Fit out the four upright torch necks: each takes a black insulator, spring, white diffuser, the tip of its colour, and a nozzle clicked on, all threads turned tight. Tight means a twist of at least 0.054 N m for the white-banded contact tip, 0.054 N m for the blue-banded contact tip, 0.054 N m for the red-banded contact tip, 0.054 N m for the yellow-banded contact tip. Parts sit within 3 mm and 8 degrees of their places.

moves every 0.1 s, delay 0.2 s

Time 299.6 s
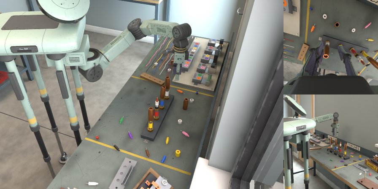C540 R553702525500600500491500400044e498668592

R521545488e513518491
R512543493
R505535497
R500523499
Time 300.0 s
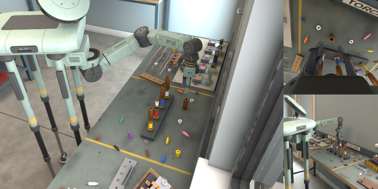C540 R562719520500600500491500400044e504675587

R500510501
hold
hold
R500510499
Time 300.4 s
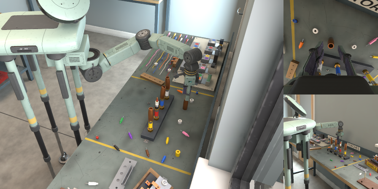C540 R563725520500600500491500400044e505678588

R500520499
R500527500
R500527500
R499525500
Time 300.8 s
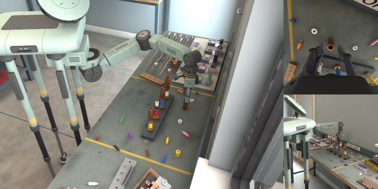C540 R563731519500600500491500400044e505681589

R500520500500500500471
R500511500
R500504499
R500501499
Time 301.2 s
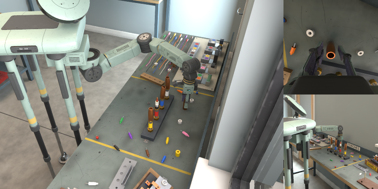C540 R563741520500600500491500400043e506685590

hold
hold
hold
hold
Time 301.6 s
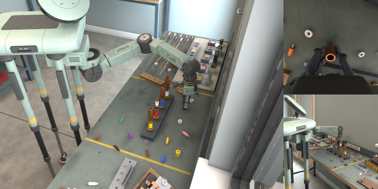C540 R563741519500600500491500400025e506685590

R500486500
R500471500
R498456499
R495450497
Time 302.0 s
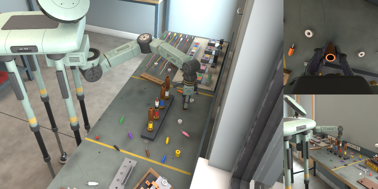C540 R563737519500600500491500400025e506683589

R488450493
R481452489
R474458484
R468463480
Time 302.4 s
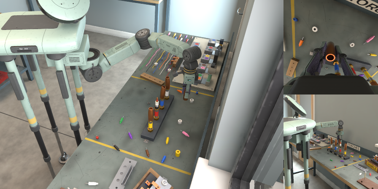C540 R559717517500600500491500400025e503673586

R464469478
R461474477
R460476475e499492490
R459477474e501494488
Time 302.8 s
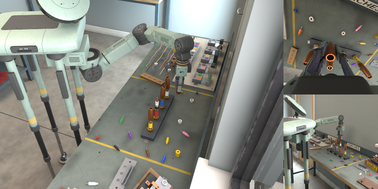C540 R543700507501600500491500400025e500665583

R458481474
R460486476
R469496481e502500490
R480506488e509512493
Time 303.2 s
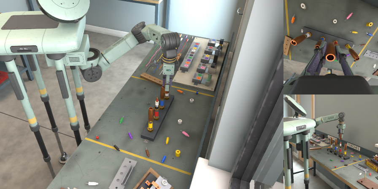C540 R527693497501600500491500400025e500661578

R492508495e508512497
R498503498
hold
hold
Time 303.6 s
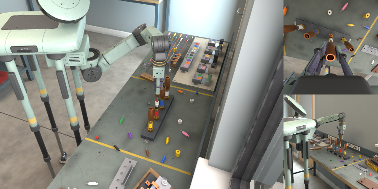C540 R520694493500600500491500400025e502664576

R501507500
R500515500
R500519500
R500520501
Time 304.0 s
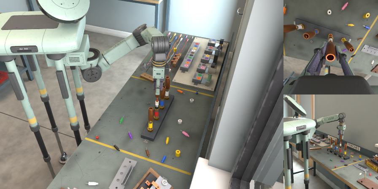C540 R520697493500600500491500400025e503665576

R500517501
R500512500
R500506500
hold
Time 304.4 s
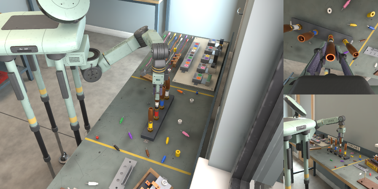C540 R520704493500600500491500400025e504669578

hold
hold
R500506499
R500512500
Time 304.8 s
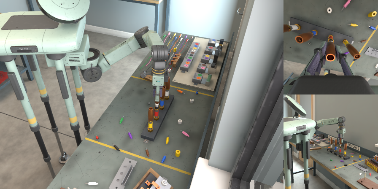C540 R520705493500600500491500400025e504669578

R500516500
R500517500
R500518500
R501519500
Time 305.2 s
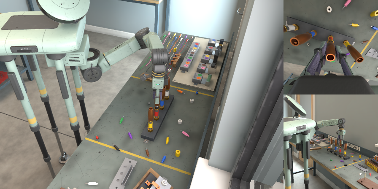C540 R520711493500600500491500400025e505672579

R501521500
R501517500
hold
hold
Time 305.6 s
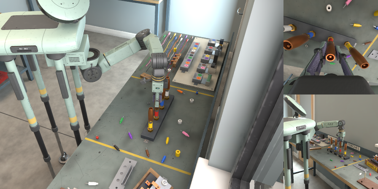C540 R520715493501600500491500400025e506674580

R500504500
R500499500
hold
R500498500
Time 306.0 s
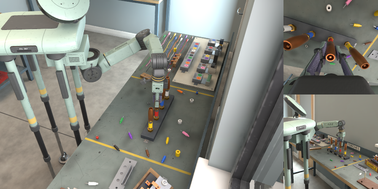C540 R520715493500600500491500400025e506674580

hold
hold
R500499500500500500510
R500499500500500500509
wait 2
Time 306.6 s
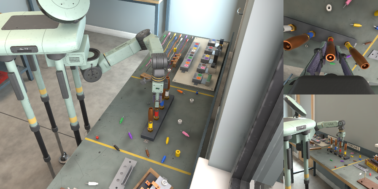C540 R520715493500600500491500400031e506674580

R500493501
R500481501
R500468500
R500457499
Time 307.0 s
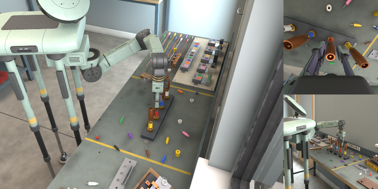C540 R520712493500600500491500400034e505672579

R504458507
R509470521
R515487533500499500466
R518505539
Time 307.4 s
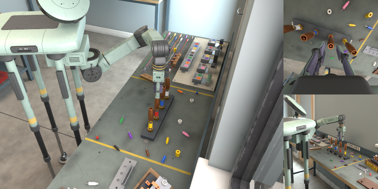C540 R521696495500600500491500400034e502666579

R516513536e494511530
R512513528e495509523
R508508517e497506513
R503504507e499503505
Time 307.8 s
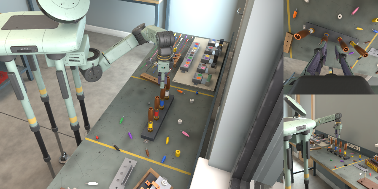C540 R528697511500600500492500400017e499670591

Re500500501
R500500500
hold
R500503499
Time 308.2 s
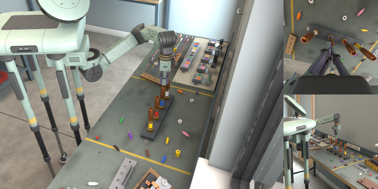C540 R529699514500600500492500400000e499671593

R500507499
R500510500
R501510501
R500509500
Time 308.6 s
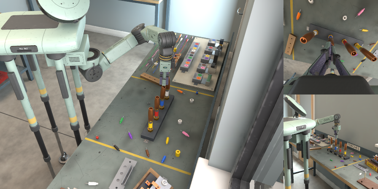C540 R529701513500600500492500400000e500672593

R498508500
R498508500
R499510501
R499511500
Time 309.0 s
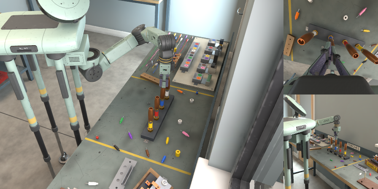C540 R528703514501600500492500400000e500673594

R499512500
hold
hold
R500499501
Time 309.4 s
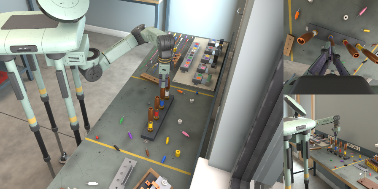C540 R528704514501600500492500400000e500673594

R501486504
R505479516
R510481530
R515491538
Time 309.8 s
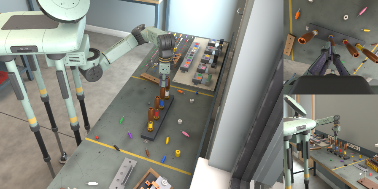C540 R529699517500600500492500400000e498672595

R516499539e488504522
R512506532e486500520
R508510523e486495516
R504512511e492497509
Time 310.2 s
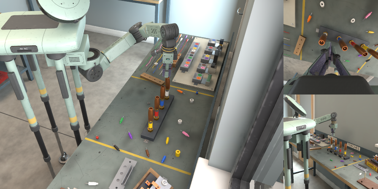C540 R534697531500600500492500400000e493673604

R502511503e498502504
R500509500e500504502
R500508499e501503501
R501508499
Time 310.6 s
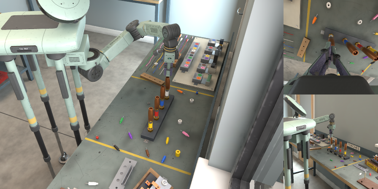C540 R536702535500600500492500400000e491673607

R501508499
R502510499
R502512499
R502512499
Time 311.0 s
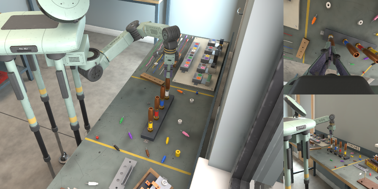C540 R536703535501600500492500400000e491673607

R501512499
hold
hold
R501497499
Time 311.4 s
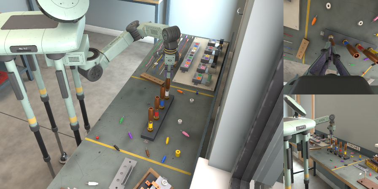C540 R537703535501600500492500400000e491673607

R498482500
R482470503
R465467506500501500540
R453476509500500500540
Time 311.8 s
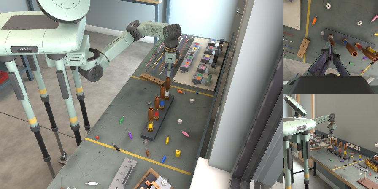C540 R534697535500600500492500400000e490670606

R450488510500500501540e476492520
R457493509500500501540
R466494507500500501540
R482497503500500501540
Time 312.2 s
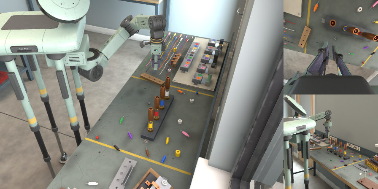C540 R514690539501600500492500400018e480667614

R495500501500500501533
hold
hold
hold
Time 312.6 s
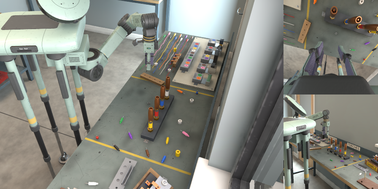C540 R510689540500600500492500400054e478667615

hold
hold
hold
hold
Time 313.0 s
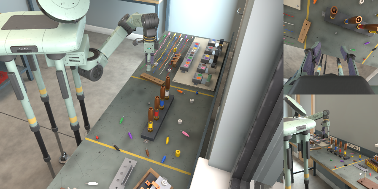C540 R510689540500600500492500400060e479667615

hold
hold
hold
hold
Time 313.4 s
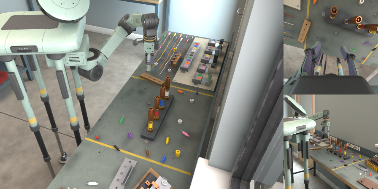C540 R510689540500600500492500400060e479667615

hold
hold
hold
hold
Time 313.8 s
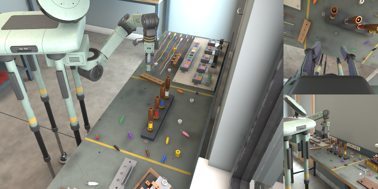C540 R510689540500600500492500400060e479667615

done
